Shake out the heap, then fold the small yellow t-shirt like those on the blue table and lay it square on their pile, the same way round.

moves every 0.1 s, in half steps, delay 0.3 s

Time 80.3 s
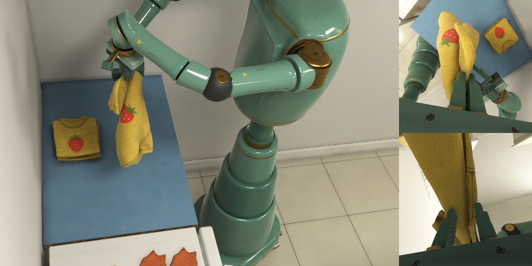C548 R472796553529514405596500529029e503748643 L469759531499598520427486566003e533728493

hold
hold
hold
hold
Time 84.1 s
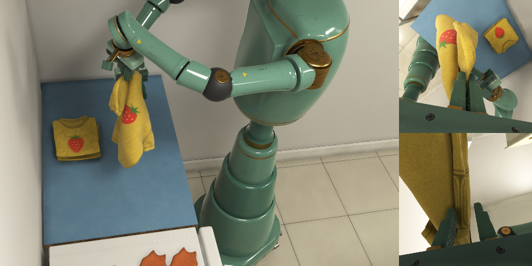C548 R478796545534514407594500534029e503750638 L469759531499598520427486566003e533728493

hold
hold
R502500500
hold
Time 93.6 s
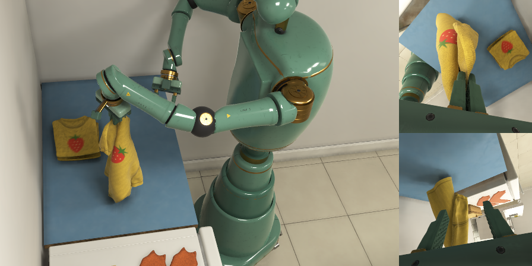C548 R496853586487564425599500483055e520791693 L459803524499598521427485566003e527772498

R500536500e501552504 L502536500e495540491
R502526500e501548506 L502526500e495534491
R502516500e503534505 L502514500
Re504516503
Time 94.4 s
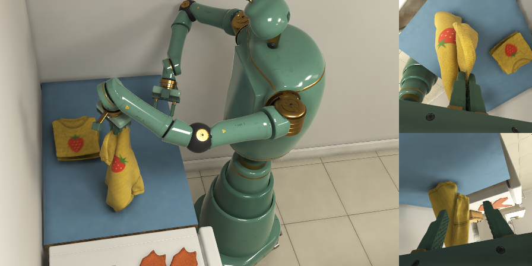C548 R497863587487564425599500483055e521806694 L460813524499598521427485566003e526784495

hold
hold
hold
hold
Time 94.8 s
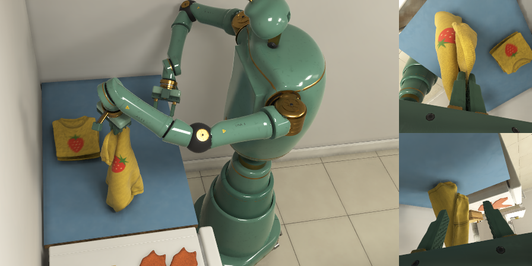C548 R497863587487564425599500483055e521806694 L460813524499598521427485566003e526784495

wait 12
L514502502
L526506504
L537510506
L543512509
L551516511
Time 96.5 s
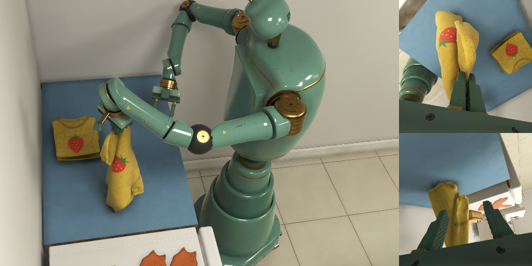C548 R497863587487564425599500483055e521806694 L462814525499598520427485566003e527786492

L557516512
L563518513
L564518515
L566518515
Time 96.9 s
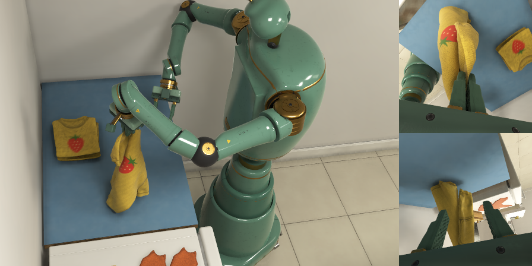C548 R497863587487564425599500483055e521806694 L472817527499598520427485566003e532790483

L564518515
L563518513
L561518512
L557516512
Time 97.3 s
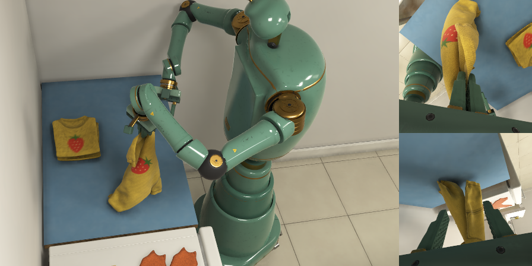C548 R497863587487564425599500483055e521806694 L486821530499598520427485566003e538794475

L553516513
L545512510
L537510508
L526506504
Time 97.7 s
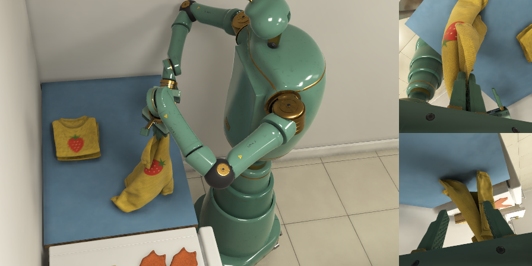C548 R497863587487564425599500483055e521806694 L498825532499598520427485566003e544796470

L515504505
hold
L504500501
hold
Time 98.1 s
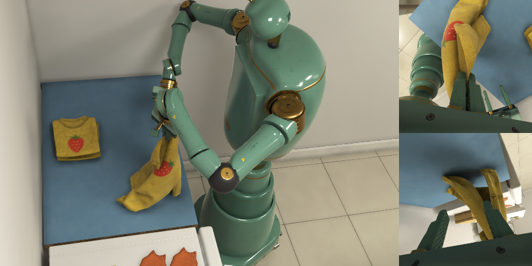C548 R497863586487564425599500483055e521806694 L503827533499598520427486566003e546797468

hold
L500498500
hold
hold
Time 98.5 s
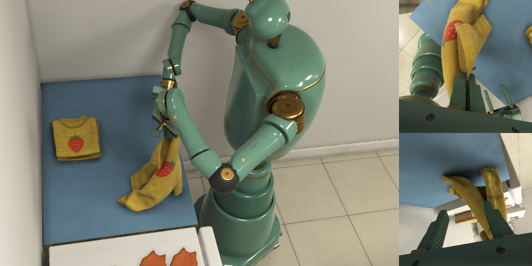C548 R497863586487564425599500483055e521806694 L504827534500598520427486566003e546797468

hold
hold
hold
hold
hold
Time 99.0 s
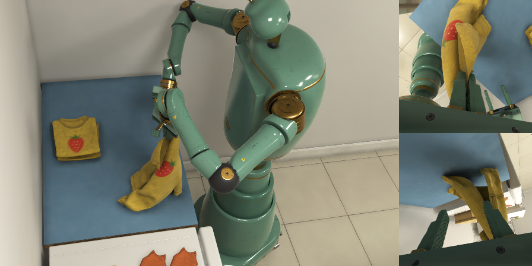C548 R497863587487564425599500483055e521806694 L504827534500598520427486566003e546797468

hold
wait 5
R502500498498500500497
R506502491494496499500
R507506481488490500500
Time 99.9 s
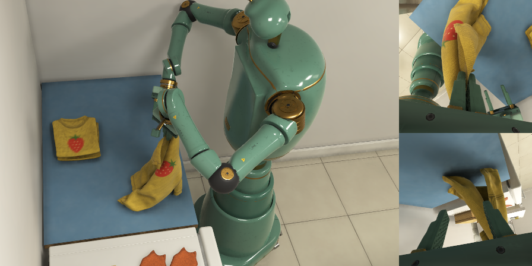C548 R497863587487564425599500483055e521806694 L504827534500598520427486566003e546797468

R511508473484486499500
R512512467482486499497
R514514464484486501500
R515516462484488501500
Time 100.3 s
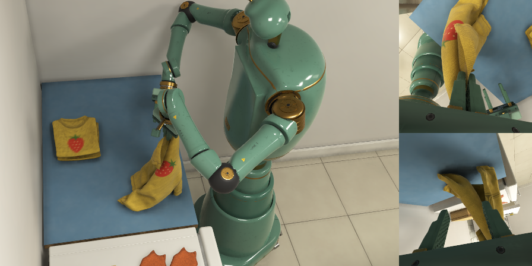C548 R498865583492559419599499489052e519806692 L504827534500598520427486566003e546797468

R513518460484488501500
R515518460484486501496
R517516462482486499500
R514514464482488499500
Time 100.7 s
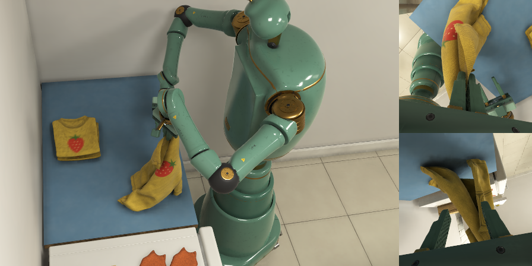C548 R500868575500548413600498498049e516812686 L504827533500598520427486566003e546797468

R514514466482488501500
R511512469484486501497
R510508475484486501500
R509502483484488499500
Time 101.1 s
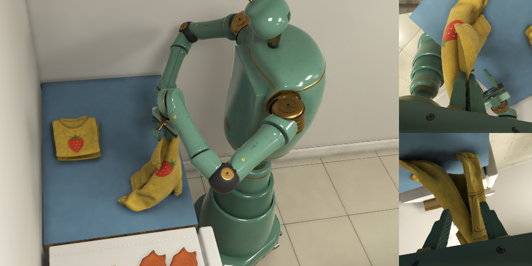C548 R503872567509537408600498509045e523828681 L504827534500598520427486566003e546797468

R505500493488494500500
hold
hold
hold
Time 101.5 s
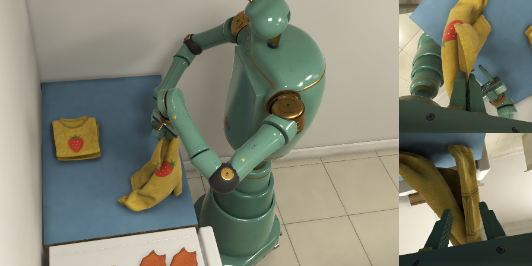C548 R505873563517527405599500517042e528836676 L504827533500598520427486566003e546797468

R502504490498492500497
R503508480494486499495
R505510470492482497500
R506514466490482496500
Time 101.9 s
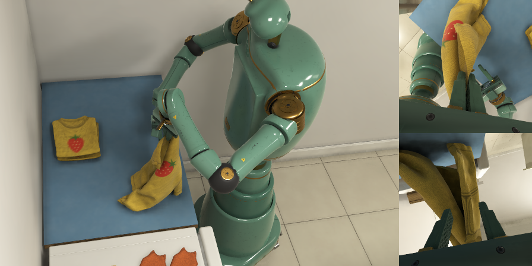C548 R505874563518526405598500519040e528837675 L504827534500598520427486566003e546797468

R506512466490482498500e498524443
R507510469492484499500e503526444
R507508471e510522453
R509508471500496500497e514518466
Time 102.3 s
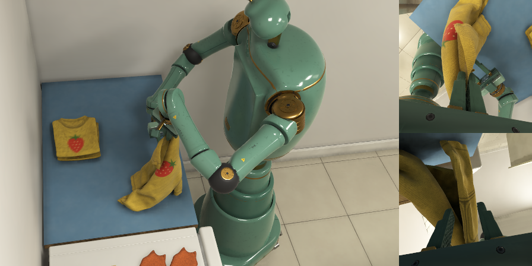C548 R506876556531520407595500532037e527842664 L504827533500598520427486566003e546797468

R511506473
R511504471
R511504473500502500500
R512504478
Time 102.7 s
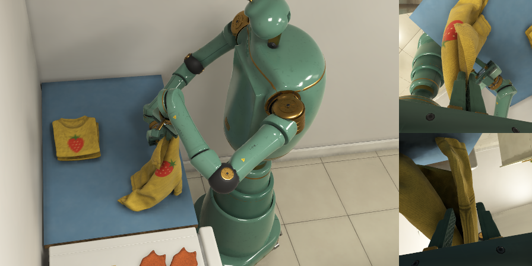C548 R508878550536518408593500537034e529846655 L504827534500598520427486566003e546797468

R511502484
R506500487
hold
R500500498
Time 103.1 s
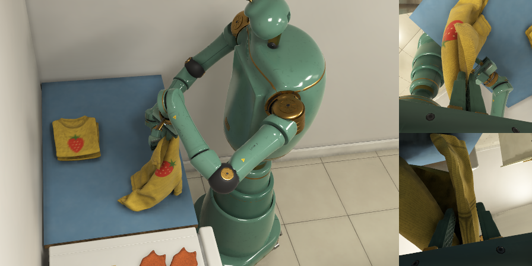C548 R510879545535518408593500536034e530847652 L504827533500598520427486566003e546797468

R502500500
hold
hold
R500500500500500500489
hold
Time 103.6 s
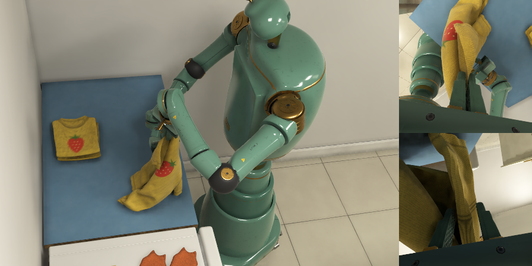C548 R510879544535518408593500536034e530847651 L504827534500598520427486566003e546797468

hold
hold
R502498500500500500488
hold
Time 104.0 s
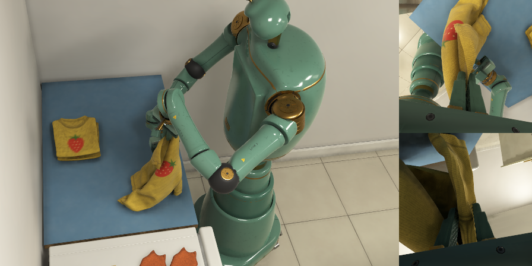C548 R510879544535518408593500536023e530847651 L504827533500598520427486566003e546797468

hold
hold
R500500500500500500494
R500500500500500500494
hold
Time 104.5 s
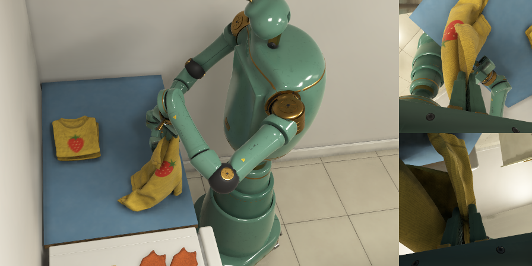C548 R510879544535518408593499536011e530847651 L504827533500598520427486566003e546797468

hold
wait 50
R497492506506500503500 L501494496500496500500
R494486511510500504500 L499490492500490498500
R493480517513502504500 L500488490502486498500
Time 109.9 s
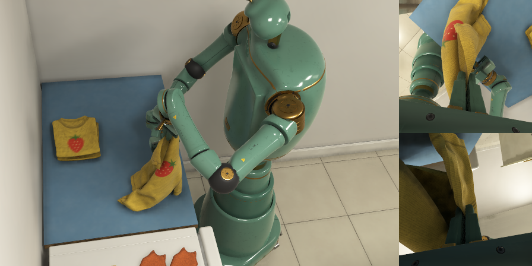C548 R510879544535518408593499536003e530847651 L504827533500598520427486566003e546797468

R493478519515502505500 L500488488502486498500
R488476520517502505500 L498486486503484496500
R488472522519504505500 L499486484501482496500
R486468524521504506500 L499488482501482496500
